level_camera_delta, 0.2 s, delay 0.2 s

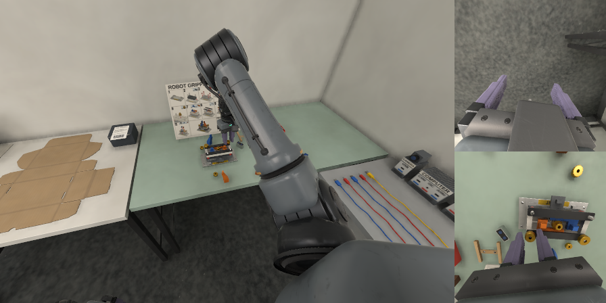R 5 555 658, 0 100 0, -88 0 -48, 27. L -321 672 1, 0 100 0, 10 0 99, 94. Base. Head -84 44. Camera 1446, 0 69 72, 100 0 0

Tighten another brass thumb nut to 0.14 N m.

R500500500500500500473
